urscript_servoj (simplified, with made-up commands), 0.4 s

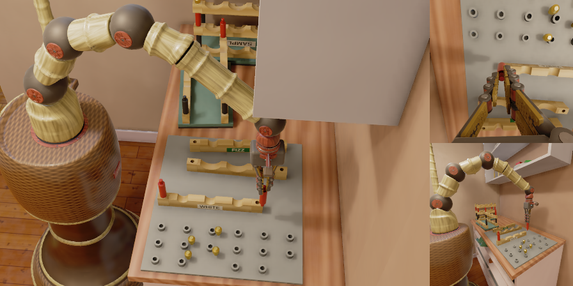R joints 8 30 26 69 0 55 -111, 716 -99 170, 1 0 -100, -98 -21 -1, 9. Torso joints 234. Base. Camera 780 -1079 1484, -14 64 -76, 98 21 -1
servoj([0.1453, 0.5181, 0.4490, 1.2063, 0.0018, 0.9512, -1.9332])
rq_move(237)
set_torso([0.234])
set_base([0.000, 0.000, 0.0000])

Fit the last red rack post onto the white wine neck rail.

servoj([0.1033, 0.4625, 0.4814, 1.2764, 0.0039, 0.9110, -1.8929])
rq_move(254)
